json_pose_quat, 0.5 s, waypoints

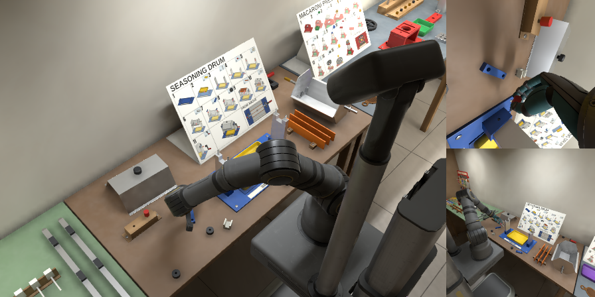R 404 181 69, -7 -80 -60, 92 18 -34, 8, tips 13 29 104, 20 50 106, 5 50 105. Base. Camera -234 685 1116, 50 -48 -72, -70 -71 -1
{"arm": {"position": [0.404, 0.181, 0.069], "rotation": [0.224, 0.511, 0.734, -0.386], "gripper": 0.008, "thumb": [0.013, 0.029, 0.104], "index": [0.020, 0.050, 0.106], "middle": [0.005, 0.050, 0.105]}, "base": [0.000, 0.000, 0.000]}

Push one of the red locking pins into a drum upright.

{"arm": {"position": [0.398, 0.144, 0.031], "rotation": [0.274, 0.518, 0.652, -0.482], "gripper": 0.000, "thumb": [0.014, 0.042, 0.100], "index": [0.018, 0.042, 0.103], "middle": [0.005, 0.044, 0.102]}}
